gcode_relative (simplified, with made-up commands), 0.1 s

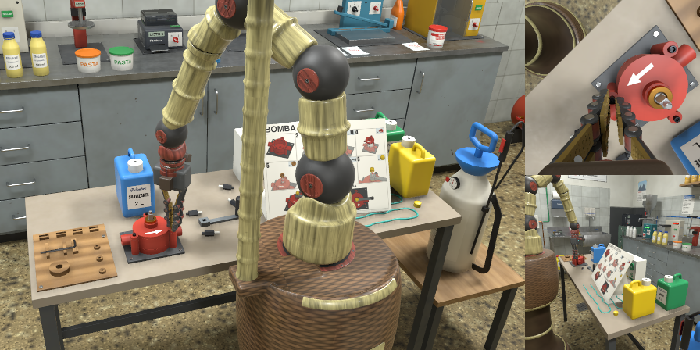R 393 266 85, 0 0 -100, 61 80 0, 7. Base. Camera -930 528 1012, 81 -32 -50, -33 -94 6

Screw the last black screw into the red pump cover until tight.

G91 G1 X-0.6 Y-1.2 Z0.0 A0.0 B0.0 C-12.4 S0.0
